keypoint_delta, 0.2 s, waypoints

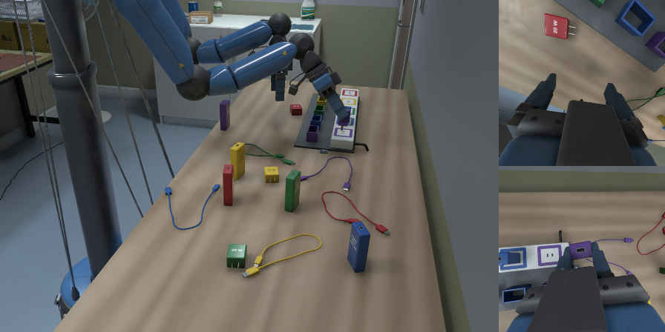R 268 492 1231, 55 79 -27, -18 -21 -96, 37. L 97 520 1490, 0 100 0, 10 0 -100, 94. Base. Camera 1478, 0 48 88, 100 0 0

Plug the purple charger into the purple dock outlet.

R506514535509493506510505523 L500500500 B500500500
